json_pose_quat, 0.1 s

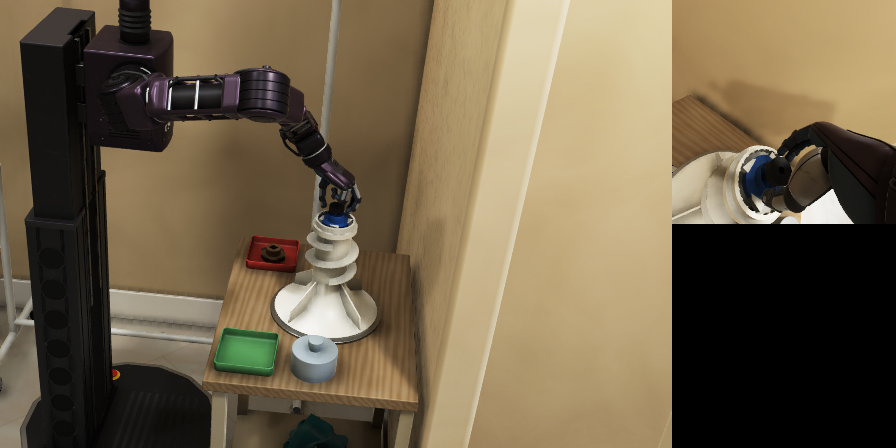R 501 -62 281, -2 0 -100, 99 -12 -2, 42, tips 12 12 104, 20 66 105, 5 66 105, -8 33 52, -17 32 47. Base. Camera 472 -1764 1208, 2 87 -50, 99 4 10
{"arm": {"position": [0.501, -0.062, 0.281], "rotation": [0.006, -0.749, -0.662, 0.006], "gripper": 0.042, "thumb": [0.012, 0.012, 0.104], "index": [0.020, 0.066, 0.105], "middle": [0.005, 0.066, 0.105], "ring": [-0.008, 0.033, 0.052], "little": [-0.017, 0.032, 0.047]}, "base": [0.000, 0.000, 0.000]}

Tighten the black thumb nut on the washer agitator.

{"arm": {"position": [0.503, -0.064, 0.281], "rotation": [0.005, -0.553, -0.833, 0.002], "gripper": 0.031, "thumb": [0.012, 0.018, 0.104], "index": [0.020, 0.061, 0.105], "middle": [0.005, 0.062, 0.105], "ring": [-0.008, 0.034, 0.056], "little": [-0.018, 0.033, 0.050]}}
